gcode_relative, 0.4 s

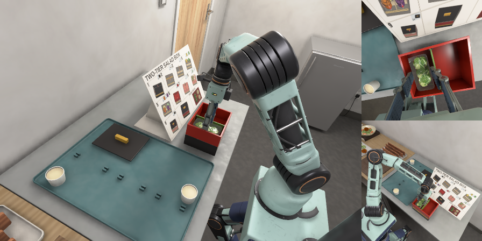R 337 -181 116, 0 9 -100, 0 -100 -9, 55. Base. Camera 229 491 663, 24 -73 -64, -90 -41 12

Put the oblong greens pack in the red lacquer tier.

G91 G1 X0.0 Y0.0 Z0.0 A0.0 B0.0 C0.0 S44.8
